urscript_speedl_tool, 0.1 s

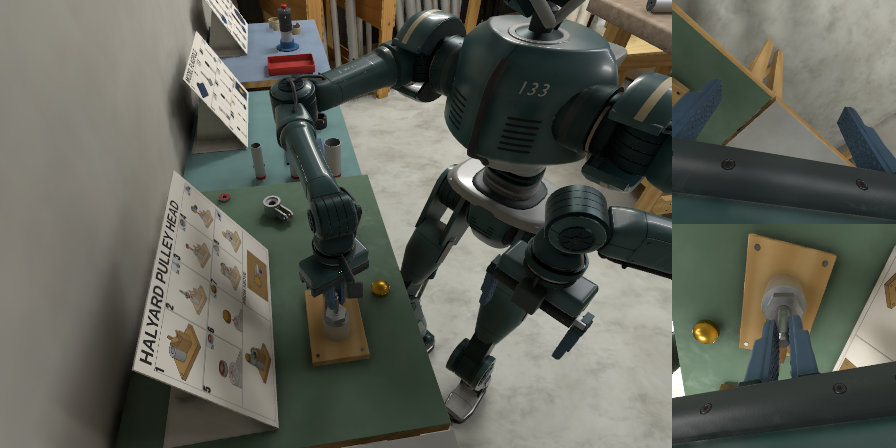R -13 623 452, 0 100 1, -83 0 -56, 11. L 263 532 342, 0 100 1, 66 1 -76, 110. Base. Camera 746, -1 69 72, 100 2 0

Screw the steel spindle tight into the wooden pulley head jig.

speedl(in_tool([-0.004, -0.003, 0.001, 0.01, 0.09, 2.11]), a=5) # right
rq_move(255) # right
speedl(in_tool([0.000, 0.000, 0.000, 0.00, 0.00, 0.00]), a=5) # left
rq_move(0) # left
set_base([0.000, 0.000, 0.00])
